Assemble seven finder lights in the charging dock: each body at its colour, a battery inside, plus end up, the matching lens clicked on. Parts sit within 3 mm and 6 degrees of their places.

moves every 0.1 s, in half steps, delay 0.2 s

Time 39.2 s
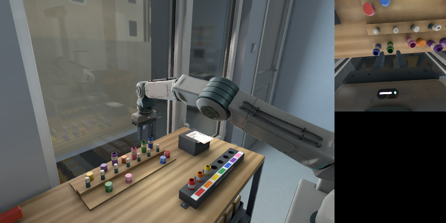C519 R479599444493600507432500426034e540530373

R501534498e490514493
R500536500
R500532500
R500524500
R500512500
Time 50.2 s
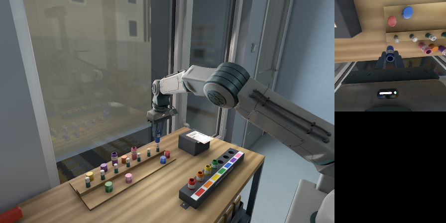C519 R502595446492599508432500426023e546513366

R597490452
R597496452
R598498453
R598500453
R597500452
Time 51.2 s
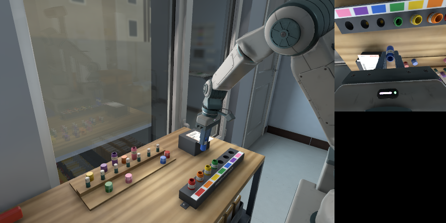C519 R553593421492599508432500426023e573482348

R542530480
R519526493
R503518499
R500508500
hold
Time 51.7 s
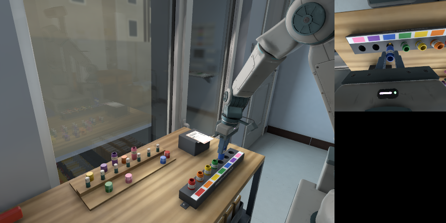C519 R563599417493599507432501426023e577480348

hold
hold
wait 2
R500504500
R500510500
R500518500
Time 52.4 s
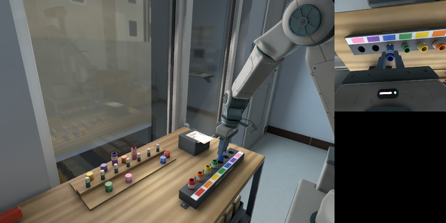C519 R563599417493599507432501426023e576481349

R500522500
R502524501
R500524500
R500522500
R500518500
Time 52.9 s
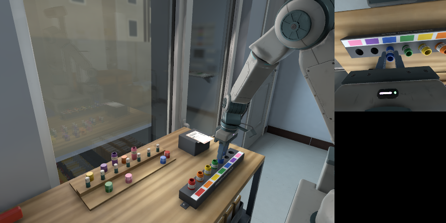C519 R563606417493599507432501426023e574483352

R500512500
R500508500
hold
hold
R500500500500500500511
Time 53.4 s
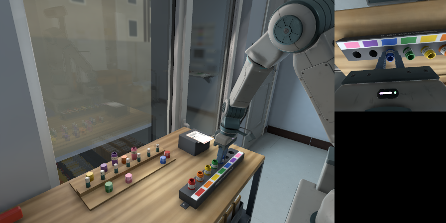C519 R563608417493599507432501426023e572484354

hold
hold
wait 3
R500480500
R498456499
R494436499
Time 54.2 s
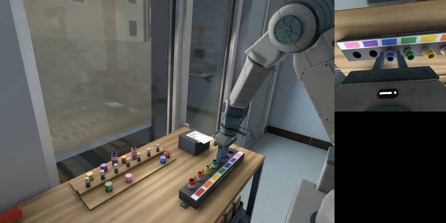C519 R563607417493599507432501426034e573483353

R480432500
R446446502
R411468501500500500500
R387488501502500501500
R381496501e440532486
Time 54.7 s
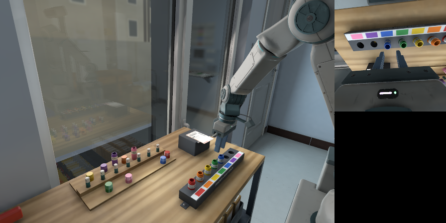C519 R552593417493599507432501426034e575481345

R383500502503500503500e440536488
R381500501504500506500e443536490
R383500502504500506500
R383500502504500506500
R382500503504500506500
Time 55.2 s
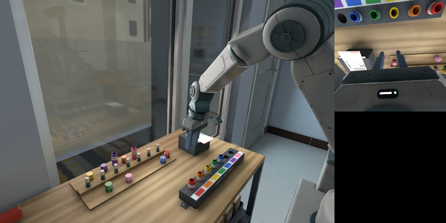C519 R524592417490599510432501427034e560490342

R381500501504500506500
R383500502505500504500
R383500502505500504500
R382498503504500506500
R382498503504500506500
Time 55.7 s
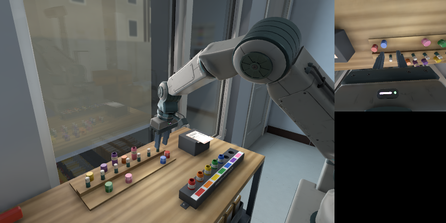C519 R494593417487598513432501427034e547503342

R382500503505500504500
R383502502505500504500
R389510502
R404520504
R439528503
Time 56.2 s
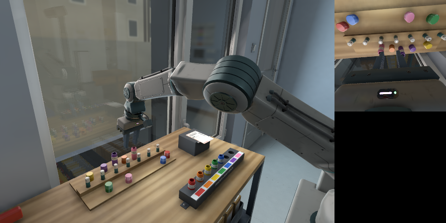C519 R460593417484597516432501427034e535522349

R472528503
R493516501
R497508501
hold
hold
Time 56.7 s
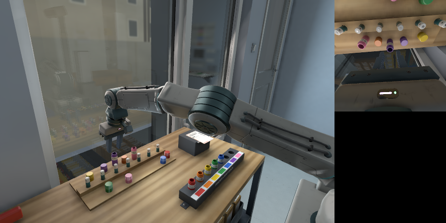C519 R452599417483597516432501427034e532532355

hold
hold
R502510501
R502524501
R500536500
R498538499
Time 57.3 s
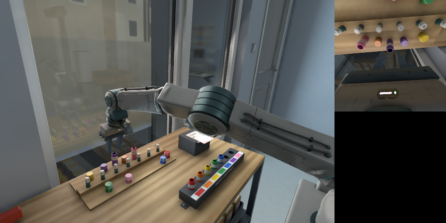C519 R452601417483597516432500427034e532533354

R500532500
R500522500e496512494
R500512500e498508495
R500506500e499506497
hold
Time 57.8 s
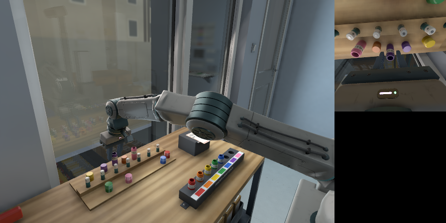C519 R452608417483597516432500427034e530536354

hold
R501500498
R501500498500500500479
hold
hold
hold
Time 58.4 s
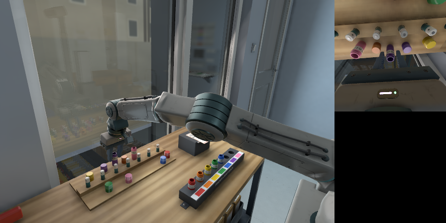C519 R452609417483597516432500427023e530536354

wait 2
R500480500
R502458501
R515438500
R534434502
R564444505
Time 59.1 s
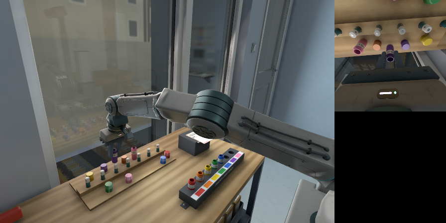C519 R454600417483597516432500427023e532532353

R593462507
R611482507
R616494506e542422466
R616500506e542432475
R616500506e546438486
